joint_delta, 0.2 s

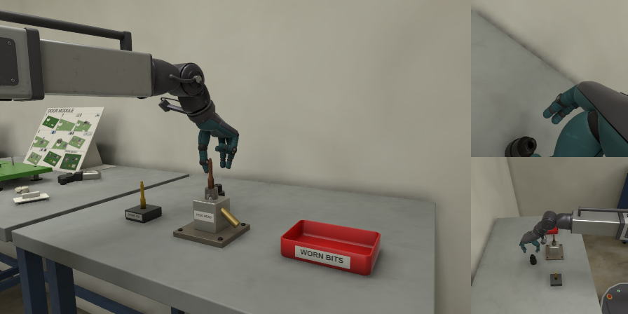R joints 11 89 166 2 -52 -3, 795 -120 117, 0 0 -100, 99 -15 0, 51, tips 15 14 122, 24 80 123, 7 81 123, -8 29 71, -17 30 63. Torso joints 691. Base. Camera 133 -586 264, 84 52 -16, 52 -85 -2

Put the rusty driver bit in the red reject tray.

R496518499482483530517t500491500i500510500m500509500r499502505l500501502 B500500500
